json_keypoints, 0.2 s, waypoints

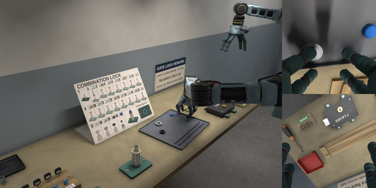R 471 -200 378, 0 0 -100, 45 90 0, 112, tips 19 -66 131, 19 66 131, -19 66 131, -19 -66 131. L 549 114 27, 17 -18 -97, 98 11 15, 36, tips 19 26 131, 19 -26 131, -19 -27 131, -19 26 131. Base. Camera -143 1153 660, 66 -64 -39, -69 -72 2
{"right": {"points": [471.6, -199.8, 498.3, 442.0, -258.9, 378.4, 500.6, -141.0, 378.2], "thumb": [18.6, -65.9, 131.2], "index": [18.6, 65.7, 131.2], "middle": [-18.6, 65.7, 131.2], "ring": [-18.6, -65.7, 131.2]}, "left": {"points": [527.8, 135.6, 143.2, 576.3, 117.6, 31.3, 520.9, 111.2, 22.5], "thumb": [19.0, 26.4, 130.9], "index": [18.6, -26.2, 130.9], "middle": [-18.6, -26.6, 131.3], "ring": [-18.6, 25.7, 130.7]}, "base": [0.0, 0.0, 0.000]}

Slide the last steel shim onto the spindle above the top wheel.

{"right": {"points": [471.3, -199.1, 498.5, 441.7, -258.3, 378.7, 500.3, -140.4, 378.4]}, "left": {"points": [528.2, 139.3, 147.3, 575.9, 122.2, 35.0, 520.6, 115.9, 26.6], "thumb": [18.5, 26.6, 130.7], "index": [18.6, -26.5, 130.8], "middle": [-18.6, -25.6, 131.3], "ring": [-18.6, 26.3, 130.6]}, "base": [0.0, 0.1, 0.000]}
